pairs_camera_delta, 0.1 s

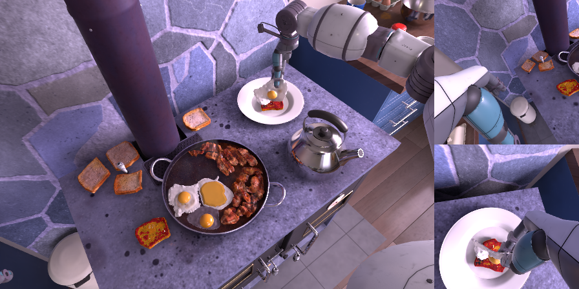R 233 -242 1076, -6 95 32, 21 -30 93, 0, tips 21 51 153, 34 64 155, 8 63 154. L -347 284 450, 7 59 80, 56 64 -52, 119, tips 21 14 152, 30 -130 154, 6 -130 154. Base. Camera 839, -7 -59 -80

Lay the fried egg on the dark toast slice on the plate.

R: position x=+3 y=+1 z=+17 rotation rx=+0.2 ry=+0.0 rz=+0.0 thumb thumb_x=+3 thumb_y=+26 thumb_z=-11 index index_x=-4 index_y=-15 index_z=-6 middle middle_x=-1 middle_y=-12 middle_z=-6 | L: position x=+0 y=+0 z=+0 | base forward=+0 left=+0 turn_left=+0.0
